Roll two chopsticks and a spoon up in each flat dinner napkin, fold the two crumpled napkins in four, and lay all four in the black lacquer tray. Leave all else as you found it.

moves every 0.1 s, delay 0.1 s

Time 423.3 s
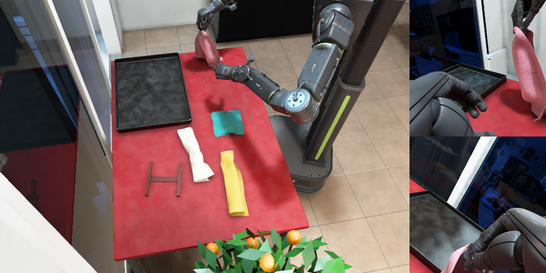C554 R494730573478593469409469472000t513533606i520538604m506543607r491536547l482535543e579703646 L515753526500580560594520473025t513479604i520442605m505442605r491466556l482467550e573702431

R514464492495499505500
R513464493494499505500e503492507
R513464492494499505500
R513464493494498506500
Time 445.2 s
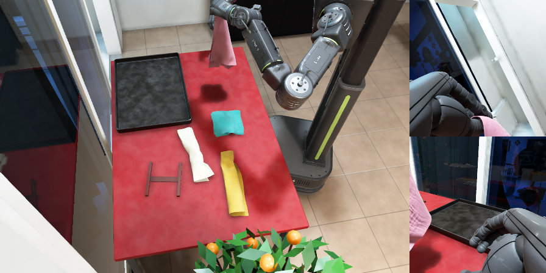C554 R512741588508576435407482468030t513518604i520561605m506561605r492534556l482533550e596707657 L506683533477577559566557452000t511466605i521459605m503460606r492464547l482465543e564686431

hold
hold
hold
hold
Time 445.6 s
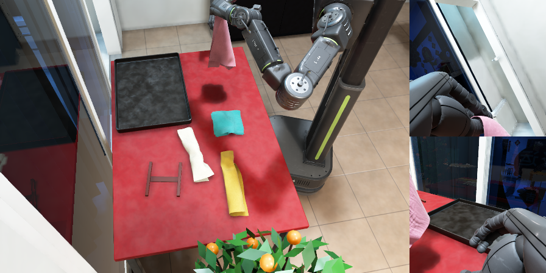C554 R512741588508576435407482468030t513518604i520561605m506561605r492534556l482533550e596707657 L506683533477577559566557452000t511466605i521459605m503460606r492464547l482465543e564686431

hold
hold
hold
hold
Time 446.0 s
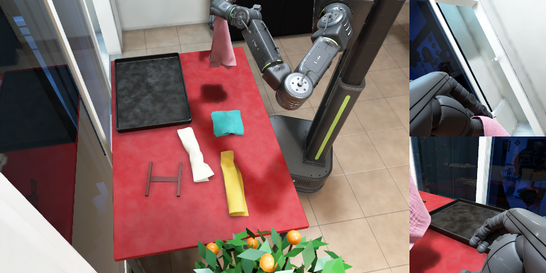C554 R512741588508576435407482468030t513518604i520561605m506561605r492534556l482533550e596707657 L506683533477577559566557452000t511466605i521459605m503460606r492464547l482465543e564686431

hold
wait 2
R499499498499499500500t500502500i500498500m500498500 L503500501500503501500
R497499495499498499500t500504500m500499500r500500499l500500499 L504500502500506501500
R494500491499497499500t500501500r500501500l501500500 L504501502500509501500
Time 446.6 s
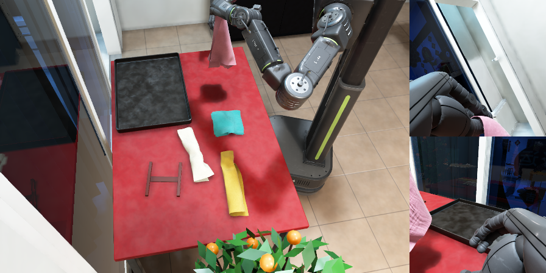C554 R511741587508575435407482468029t513519604i520560605m506560605r492534556l482533550e595707656 L507683533477577560565558451000t511466605i521459605m503460606r492464547l482465543e564686431

R492500488500496499500t500502500i500499500m500499500 L505501502500511501500
R491500487500496500500t500507499i500496500m500496500r500500498l500500499 L505501502500512501500
R491499487500496500500t500501500i500499500m499500500r500499500l500501500 L506500503500513501500
R491499487499495500500t500498500i500501500m500501500l500500501 L506500504500513501500
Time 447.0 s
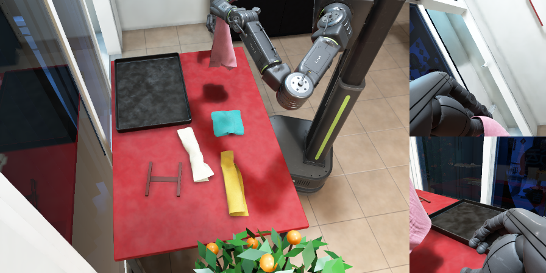C554 R508741583512575435408483464021t513524604i520557605m506557605r492534555l482533549e591708653 L508684534484577562558558443000t511465605i521459605m503460606r492464547l482465543e564686431

R491500486499495499500i500502500r500500501l500500501 L507501504500513501500
R491500485499495499500 L507501503500513501500
R492500485500495499500 L507501503501513501500
R492500485500494499500 L506501503501513501500
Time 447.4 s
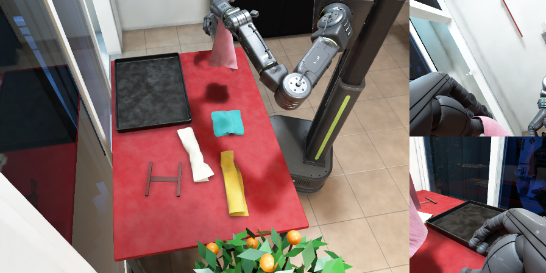C554 R505741579517574435410484459026t513520604i520559605m506559605r492534555l482533550e585710647 L510685535493577564548559434000t511465605i521459605m503460606r492464547l482465543e563688433

R493499485499494500500 L506501504500513501500
R493499485499494500500 L506501504500513501500
R494500485499494500500 L506501504500512501500
R494500485500494499500 L507501504500512501500
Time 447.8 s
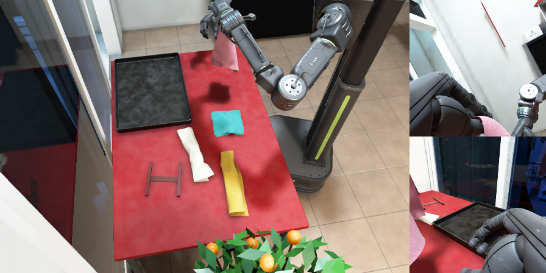C554 R502741573522573436414484452026t513520604i520559605m506559605r492534555l482533550e580710641 L512685536502576564536559428000t511465605i521459605m503460606r492464547l482465543e560691436

R495500484500494499500e483497482 L507501504500513501500
R494500484500494499500e483496481 L506501504500513501500
R495500484499493499500 L506502504500513501500
R495500484499493499500 L506501504500512501500
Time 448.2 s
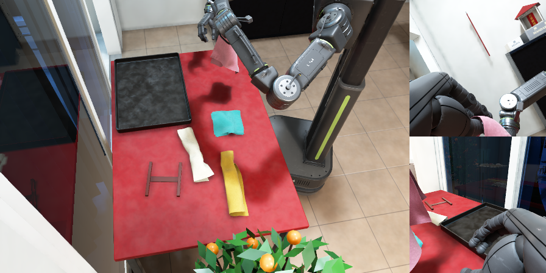C554 R500742568528573437417485446026t513520604i520559605m506559605r492534555l482533550e574709635 L514686537511576564525560424000t511465605i521459605m503460606r492464547l482465543e557695440

R495499484499493499500 L506501504501513501500
R496499484500493500500 L507501504501513501500
R497500485500493500500 L506501504501513501500
R498500486500494500500 L506501504500512501500
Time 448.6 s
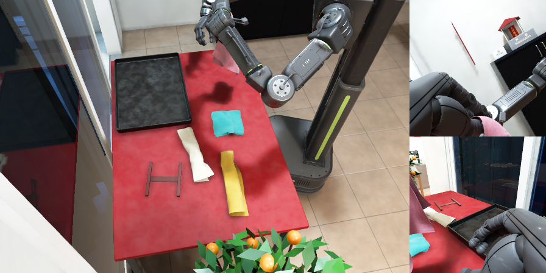C554 R498742562534572439422486439026t513520604i520559605m506559605r492534555l482533550e570709628 L516687538520576562512561422000t511465605i521459605m503460606r492464547l482465543e554698444

R498500488500494499500 L506501504500512501500
R499499489500495499500 L506501504500510501500
R499499491500496500500 L506501504500509501500
R500499493500497500500 L504500503500507500500
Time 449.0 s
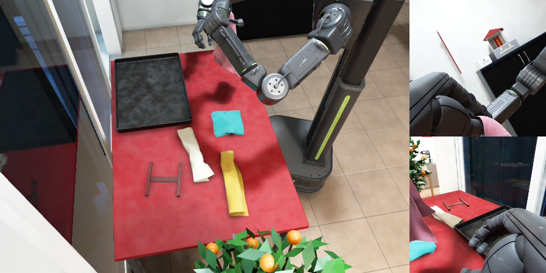C554 R497742558539571442426486434026t513520604i520559605m506559605r492534555l482533550e566707621 L518687539527576559501561421000t511465605i521459605m503460606r492464547l482465543e551700448

R501500495500497500500 L504500502500506500500
R501499497
hold
L502499501
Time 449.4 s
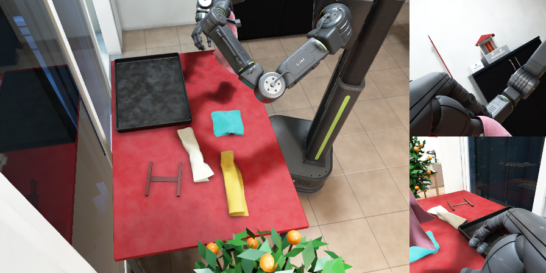C554 R497742556541571443429486431026t513520604i520559605m506559605r492534555l482533550e565707619 L519687540531576557496561421000t511465605i521459605m503460606r492464547l482465543e550700450

hold
hold
hold
hold
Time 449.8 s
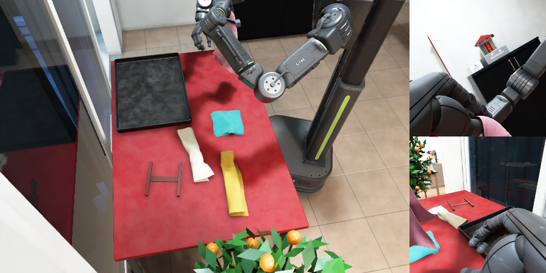C554 R497742556541571443429486431026t513520604i520559605m506559605r492534555l482533550e565707619 L519687540531576557496561421000t511465605i521459605m503460606r492464547l482465543e550700450

hold
L502499502
hold
hold
hold
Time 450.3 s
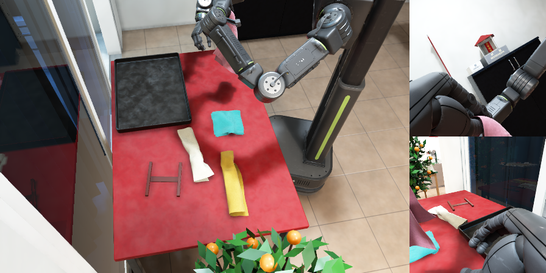C554 R496742556541571443429486431026t513520604i520559605m506559605r492534555l482533550e565707619 L519687540531576557496561421000t511465605i521459605m503460606r492464547l482465543e549700450

hold
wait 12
R502495498499499500500t500504500i500496500m500496500
R503490495498498500500i500498500m500499500l500500499
R503485492497497501500t500501500m500499500
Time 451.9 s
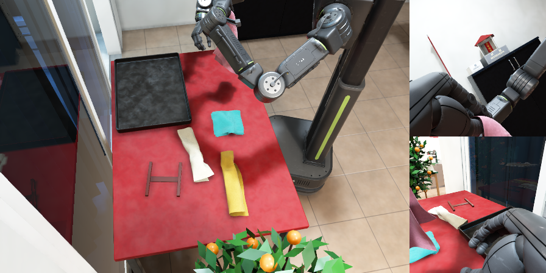C554 R497741555542571443429486431021t513523604i520556605m506557605r492534555l482533550e565706618 L519687540531576557496561421000t511465605i521459605m503460606r492464547l482465543e549700450

R504484490497496501500t499500500i500499500
R504483489497496501500t500504499i500497499m500497499r500500499
R504484488497496500500t500499500i499500500m499500500r500501500l500500501
R504485487497495500500t500503500i500498500m500498500l501500500
